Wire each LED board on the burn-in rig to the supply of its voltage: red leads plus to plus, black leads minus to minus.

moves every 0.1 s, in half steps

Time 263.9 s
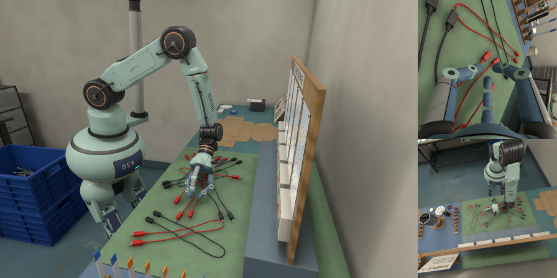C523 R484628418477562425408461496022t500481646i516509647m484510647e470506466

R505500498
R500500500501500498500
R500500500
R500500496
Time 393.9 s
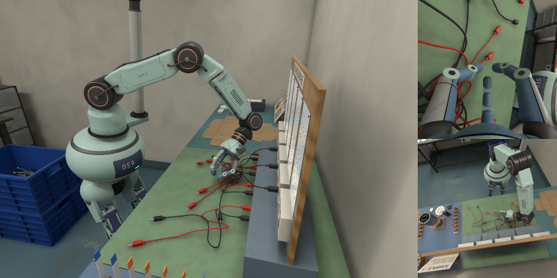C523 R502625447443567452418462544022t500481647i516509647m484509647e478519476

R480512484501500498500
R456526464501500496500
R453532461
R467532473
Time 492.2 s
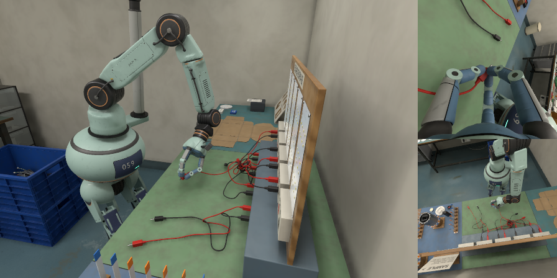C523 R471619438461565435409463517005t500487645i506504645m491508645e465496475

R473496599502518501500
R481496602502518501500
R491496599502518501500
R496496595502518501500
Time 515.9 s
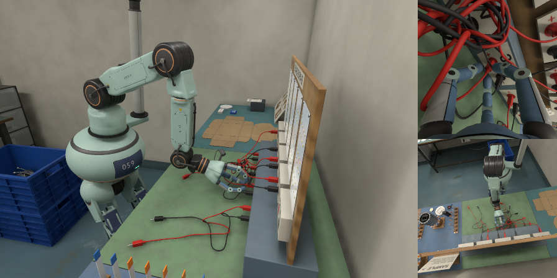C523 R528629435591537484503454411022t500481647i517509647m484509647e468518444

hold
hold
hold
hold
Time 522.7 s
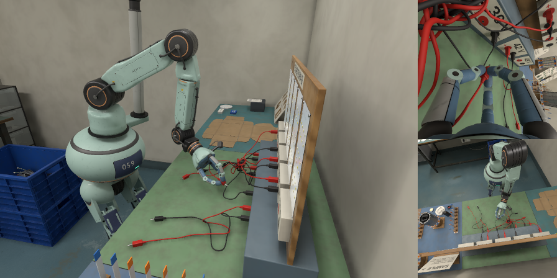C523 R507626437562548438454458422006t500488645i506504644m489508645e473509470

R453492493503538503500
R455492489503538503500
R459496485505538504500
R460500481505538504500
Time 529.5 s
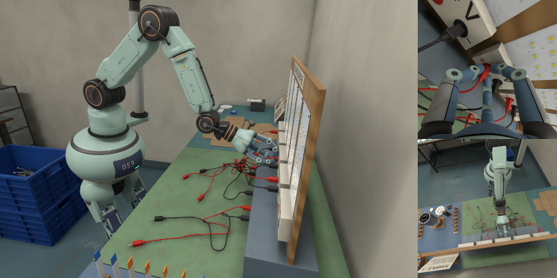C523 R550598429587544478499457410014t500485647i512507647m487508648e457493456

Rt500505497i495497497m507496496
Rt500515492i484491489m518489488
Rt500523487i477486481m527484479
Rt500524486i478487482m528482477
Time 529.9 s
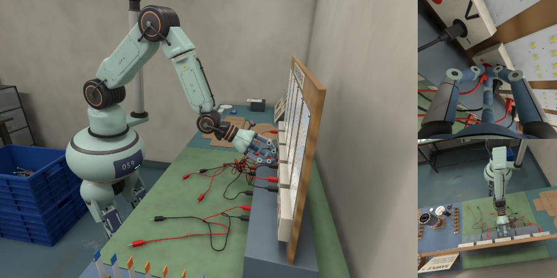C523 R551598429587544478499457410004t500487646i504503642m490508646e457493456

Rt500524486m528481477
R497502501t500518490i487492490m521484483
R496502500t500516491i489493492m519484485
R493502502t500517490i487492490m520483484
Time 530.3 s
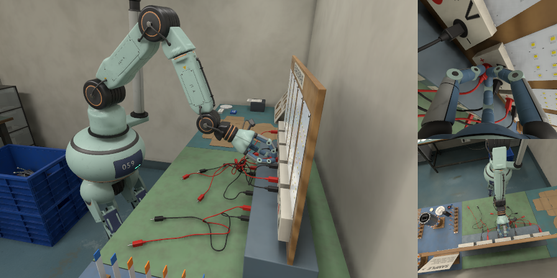C523 R551598429587544478499457410005t500487646i504503642m491508646e457493456

R491500501t500520489i484490488m523481481
R489500502t500522487i481489485m525479478
R484500503t500523485i480488483m526479476
R482500504i481488484
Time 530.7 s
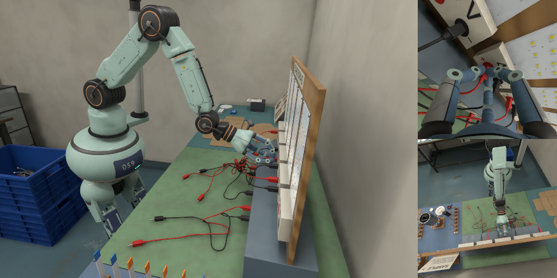C523 R550598429587544478499457410004t500487646i504503642m491508646e457493456

R482500504t500523486i481489484m525478477
R483502504
R488502504t500520488i485490488m523479480
R488500504t500516491i490493492m518481485
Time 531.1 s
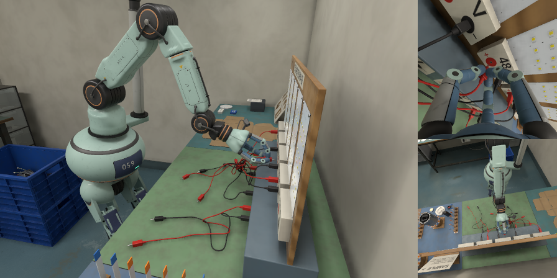C523 R546598431587544478499457410004t500487646i504503642m490508646e456492456

R486498503
Ri490494493
R497500501
hold
hold
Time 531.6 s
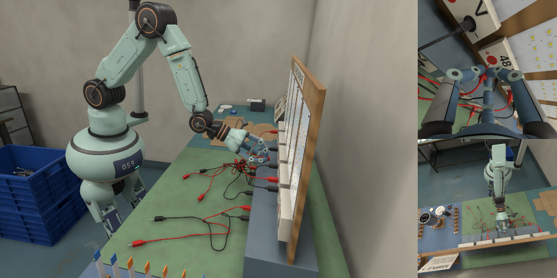C523 R544598431587544478499457410004t500487646i504502642m490507646e455491456

R479502505m518480485
R455504511
R441508516499502497500
R435516518
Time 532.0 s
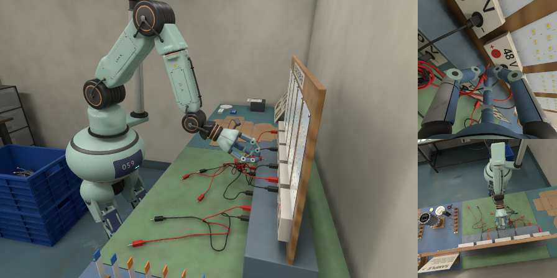C523 R536599433587544478499457410004t500487646i504502642m490507646e454489456

R435526518t500518490i489494493m519479483
R439534515499500497500t500520488i487492490m522478480
R445546516t500522487i486492489m523477478
R455556513501502498500t500524485i484491487m525476476
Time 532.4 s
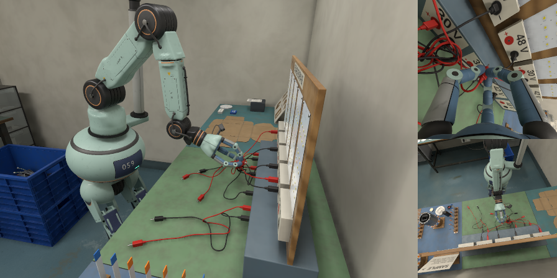C523 R522606437588542477498456410004t500487646i503502642m490507646e456493454

R469564508501502498500
R479570505499502497500i484491488
R493572502
R507568498
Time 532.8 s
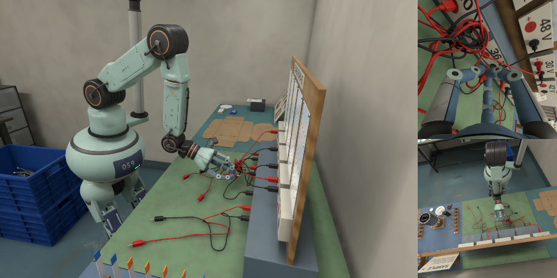C523 R518621438588541476496456410004t500487646i503502642m490507646e465508449

R518552496498500499500t500523486i482489484m528483477
R524530494t500520489i484490487m525484481
R516514497t500516492i489493492m520487486
R504506500
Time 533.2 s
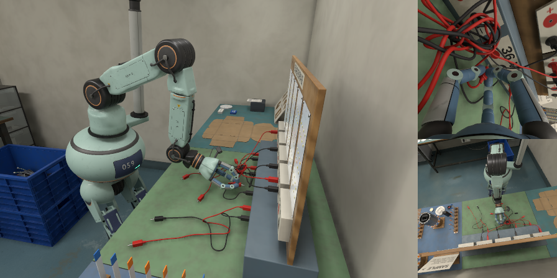C523 R522629437588540475495455411004t500487646i503502642m490508646e469516448

hold
Ri489493492
R501500498501500498500t500515492i490494492m519487487
R508504496500500496500
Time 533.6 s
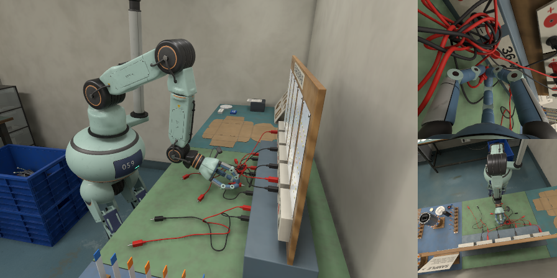C523 R522629437588540475495456411004t500487646i503503642m490508646e470517448

R515508493500498496500i490494493m518487488
R522508493
R522506493
R522502493
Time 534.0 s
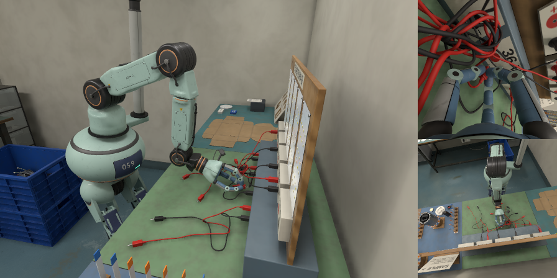C523 R525630436589538476495456411004t500487646i504503642m490509646e470519447

R519500494
R514498497
R510494497
R505492498
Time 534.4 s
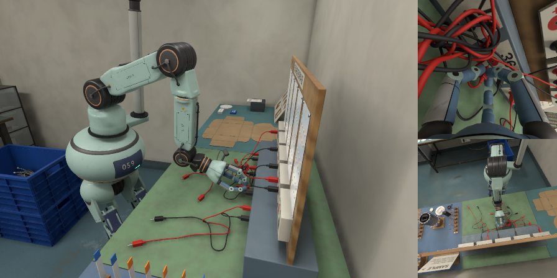C523 R529630435589538476495455411004t500487646i504503642m490509646e470519448

R503492499
R500492500
R500492500
hold
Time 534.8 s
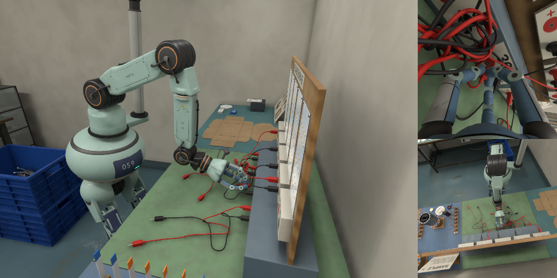C523 R529628434589538476495455411004t500487646i504503642m490509646e470517448

hold
hold
R500506500
R500512500
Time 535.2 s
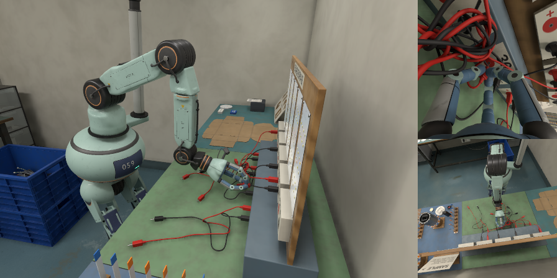C523 R529628434589538476495455411004t500487646i504503642m490509646e470517448

R500516500
R502518501
R502516501
R502512501
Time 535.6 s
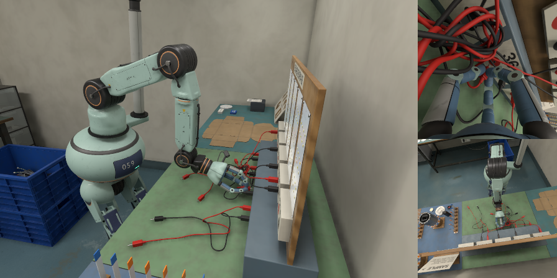C523 R530632434589538476495455411004t500487646i504503642m490509646e471521448

hold
R500502500
hold
hold
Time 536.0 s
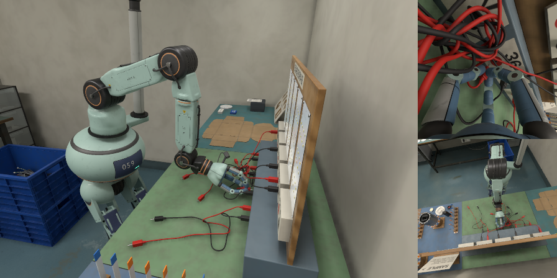C523 R530632435589538476495456411004t500487646i504503642m490509646e471521448

R500494500499502502500
R500488500500502504500
R499484502
R500482500
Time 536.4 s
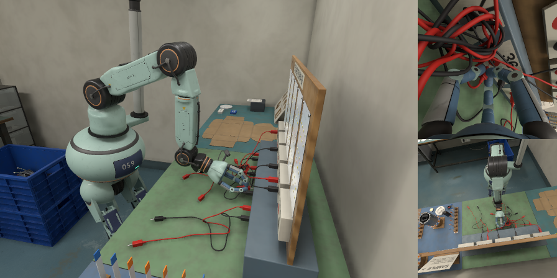C523 R530630435588540476495456411004t500487646i504503642m490509646e470518449

R500484500
R500490500
hold
R500498500
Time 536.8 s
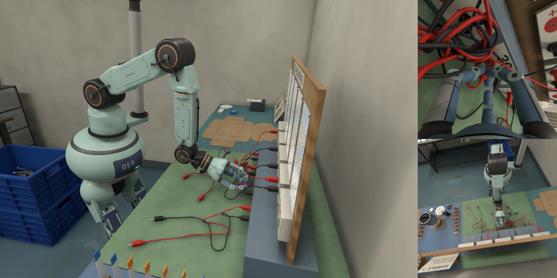C523 R530628435588540476495456411004t500487646i504503642m490509646e470516449

hold
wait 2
R502502501499502502500
R504502501
R506500500
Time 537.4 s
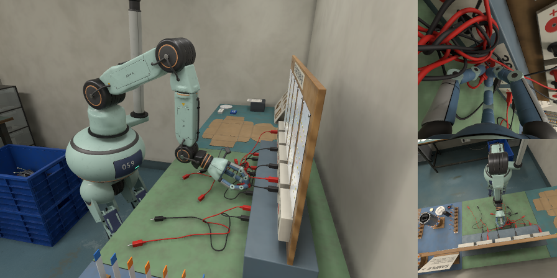C523 R530628435588540475495455411004t500487646i504503642m490509646e470516450

R509500499
R510500497
R510500495t500516492i488493492m520486486
R510502497t500515492i490493492m519486487
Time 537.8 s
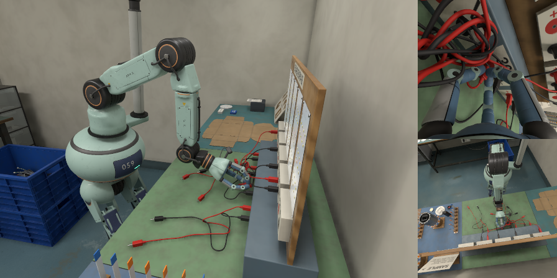C523 R531628434588540475495455411004t500487646i504503642m490508646e470515450

Rt500517491i487492491m521485485
R507500498t500519490i485491489m523484483
R505500498t500520489i484490488m524483482
hold
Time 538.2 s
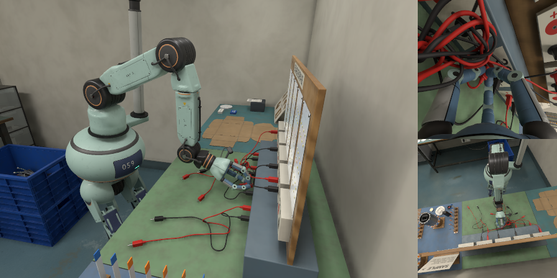C523 R532628434588540475495455411004t500488646i504503642m491509646e470515450

Rt500519489
hold
R500500500i485491489m523484483
hold
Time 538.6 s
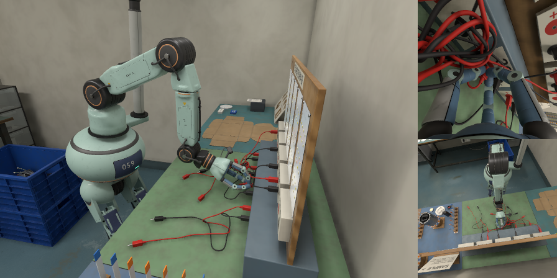C523 R532628434588540475495455411004t500488646i504503643m491509646e470515450

hold
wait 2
R503502499t500514492i490493492m518486487
R505502498t500504497i501500499m506493495
Rt500495500i511505503m495499499
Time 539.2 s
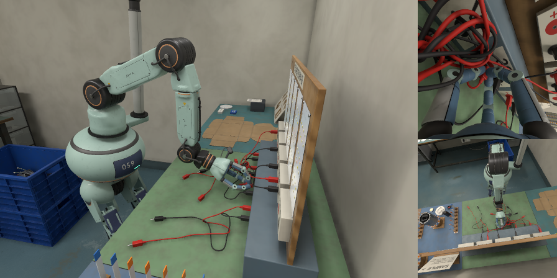C523 R532628434588540475495455411004t500487646i504503642m490509646e470516450

Rt500494500i513507504m493501500
Rt500494501i514508505m492501501
Rt500495501i507504503
Ri504503502m498501501
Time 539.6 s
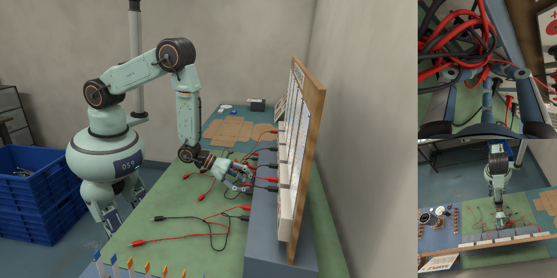C523 R532628434588540475495455411024t500480647i517510647m483509647e470516450

R500500500
R500496500m501500500
R500492500i501501500
R500488500
R498484499t500501500i500500499
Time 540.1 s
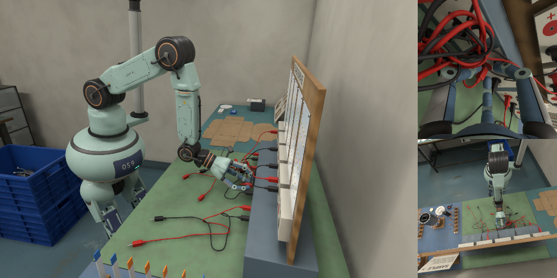C523 R532626434588540475495455411025t500479647i518510647m483510647e469514450

R496480500
R494480500i499500500
R496488500t500501500
Ri499500501
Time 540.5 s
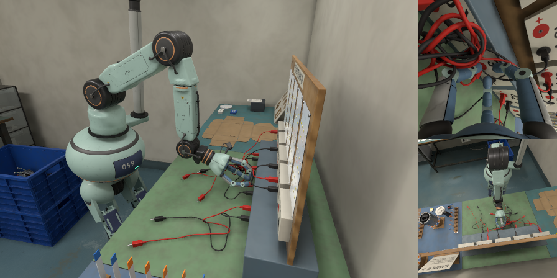C523 R531623434588540475495455411023t500480647i517510646m483510647e468510451

hold
hold
R497506501
R497512501501498503500t500501500
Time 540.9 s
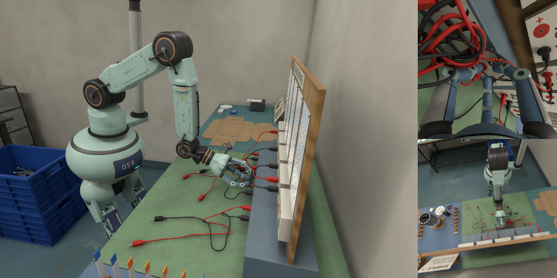C523 R531623434588540475495455411022t500481647i516510647m483510647e468511451

R498516499501496503500i501500500
R500516500501496503500
R502516501502496505500
R504514500t500505500i495496500m505497500
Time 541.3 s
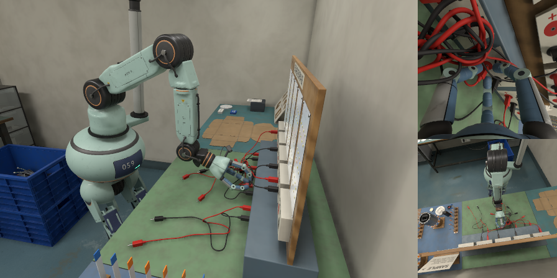C523 R531627434587543478499456410022t500482647i516510647m483510647e468513449

hold
R503504499t500505500m505497500
Rt500502499i497498498m503498498
Rt500512494i486492492m515491491
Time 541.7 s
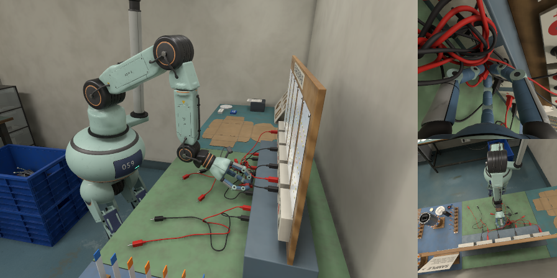C523 R532628434587544478499456410013t500485647i511506646m486509647e468514449

Rt500520489i476487484m525485483
Rt500525485i473484478m530481477
Rt500525485i476487480
Ri478488482m528482477
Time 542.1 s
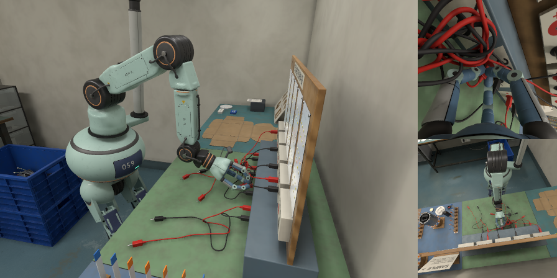C523 R532628434587544478499456410003t500488646i504501642m490508646e468514449

R503500499
R507500498t500524485
R512502496m528481477
R519502494
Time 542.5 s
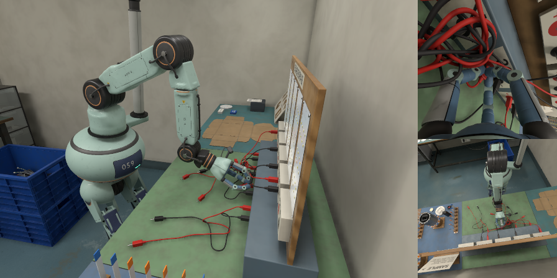C523 R532628434587544478499457410003t500488646i504500641m490508646e468514449

R524502492
R529504492500500500500
R526506493
R517504494
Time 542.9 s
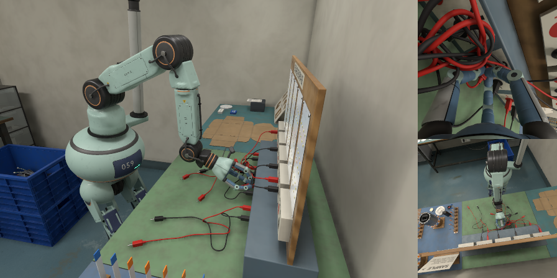C523 R534628434587544478500457410003t500488646i504500641m490508645e469514449

R510504495
R503504499
R503504499
hold
hold
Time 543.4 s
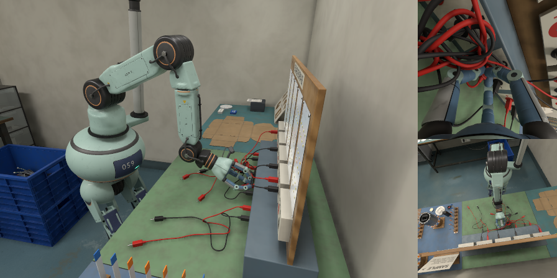C523 R533628434587544478499457410003t500488646i504500641m490508646e469514449

R500500500
hold
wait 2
R503502499t500523486i480491486m527482479
R505504498t500513492i490497494m516488488
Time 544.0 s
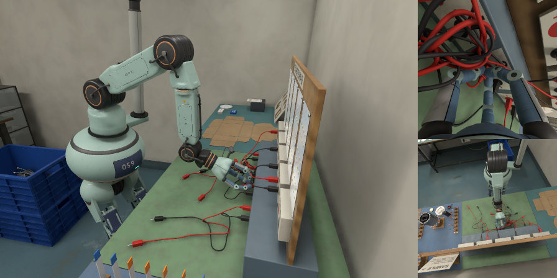C523 R533628434587544478499457410003t500488646i504500641m490508646e468513449

Rt500500499i506505503m501497498
R505504498t500493501i513510506m493502501
R505504498t500492501i515511506m491502501
Ri514511505m491501501
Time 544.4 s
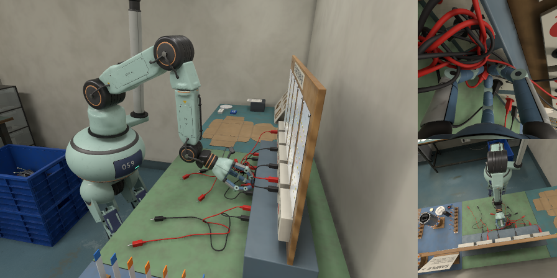C523 R534628434587544478499457410017t500482647i513507645m486509646e469514449

Rt500495500i510508503m496501500
Ri509507503
R503498499i509506503m501500500
R503496499
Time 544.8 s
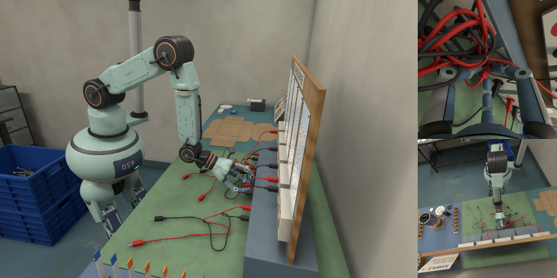C523 R533628434587544478499457410025t500478646i516510646m482510646e469514449

R496490500t500500499i503502502
R473482503t500506498i494496498m508496497
R447472504t500513495i484490492m516491492
R429458507t500518492i476486485m522487486
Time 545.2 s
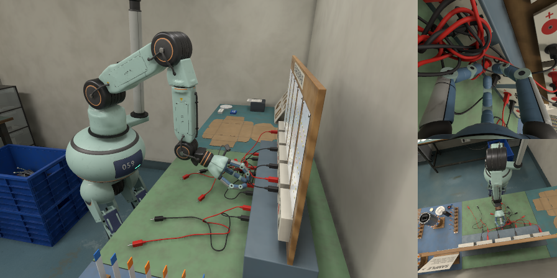C523 R528625434587544478499456410014t500484644i512507644m488507644e466510448

R426442515t500497502i504502502m495503502
R439428526m489507506
R461418541t500491505i510507506
R488418553
